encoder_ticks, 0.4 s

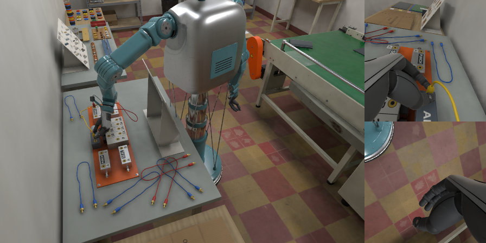R joints -14 15 -3 33 1 -24 2, -21 -415 603, -68 -22 -70, 73 -11 -67, 25, tips 15 27 124, 21 67 125, 4 67 126. L joints -15 72 -42 90 -143 84 53, 79 646 887, 10 74 -67, 99 0 14, 2, tips 12 -34 124, 16 -57 125, 7 -45 63. Torso joints 469. Base. Camera -898 860 1795, 58 -47 -67, -62 -78 2
1887,2219,2015,2427,2056,1780,2071,25,15,27,124,21,67,125,4,67,126,1876,2871,1574,3076,425,2999,2655,2,12,-34,124,16,-57,125,7,-45,63,469,0,0,2048

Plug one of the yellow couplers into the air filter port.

1887,2219,2015,2426,2056,1781,2071,25,15,27,124,21,67,125,4,67,125,1884,2858,1570,3062,418,3007,2646,0,14,-43,121,18,-49,122,7,-45,63,469,0,0,2048
